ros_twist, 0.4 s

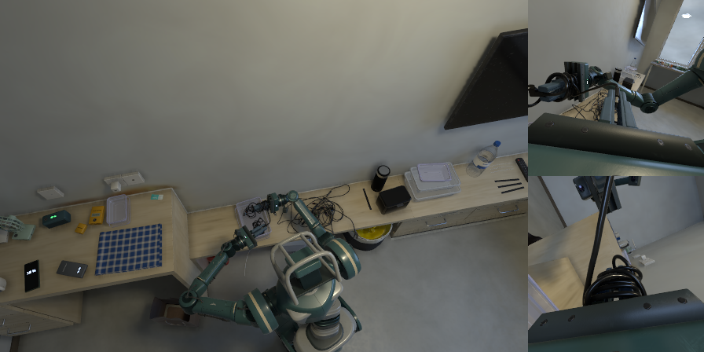R 534 -36 300, 17 98 9, 15 -12 98, 9. L 406 -8 336, 4 -100 -2, -100 -4 1, 7. Base. Camera -224 236 1998, 46 -21 -86, -51 -86 -7

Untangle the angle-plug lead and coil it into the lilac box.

right_twist: {linear: {x: -0.016, y: 0.014, z: -0.019}, angular: {x: 0.01, y: 0.14, z: 0.01}}
right_gripper: {position: 0.000}
left_twist: {linear: {x: 0.018, y: 0.002, z: 0.035}, angular: {x: 0.01, y: 0.00, z: 0.01}}
left_gripper: {position: 0.000}
cmd_vel: {linear: {x: 0.000, y: 0.000}, angular: {z: 0.000}}
